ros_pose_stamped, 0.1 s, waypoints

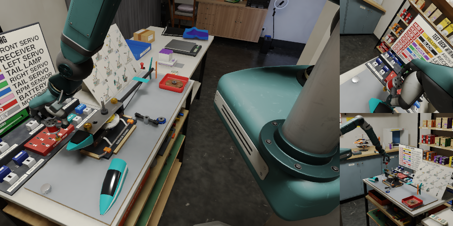R 293 593 191, 0 1 -100, 39 92 1, 15, tips 17 26 107, 18 66 108, 6 44 63. Base. Camera -188 359 604, 76 -17 -63, -18 -98 5
pose: {position: {x: 0.2935, y: 0.5926, z: 0.1908}, orientation: {x: 0.199, y: 0.980, z: 0.004, w: 0.000}}
gripper: {position: 0.0147}
thumb: {thumb_x: 0.0174, thumb_y: 0.0255, thumb_z: 0.1068}
index: {index_x: 0.0180, index_y: 0.0663, index_z: 0.1082}
middle: {middle_x: 0.0061, middle_y: 0.0442, middle_z: 0.0630}
base: {forward: 0.0000, left: 0.0000, turn_left: 0.000}

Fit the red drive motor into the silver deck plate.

pose: {position: {x: 0.3174, y: 0.5652, z: 0.1983}, orientation: {x: 0.223, y: 0.975, z: 0.000, w: 0.000}}
gripper: {position: 0.0003}
thumb: {thumb_x: 0.0179, thumb_y: 0.0327, thumb_z: 0.1033}
index: {index_x: 0.0189, index_y: 0.0569, index_z: 0.1038}
middle: {middle_x: 0.0061, middle_y: 0.0446, middle_z: 0.0628}
base: {forward: -0.0001, left: 0.0000, turn_left: 0.001}
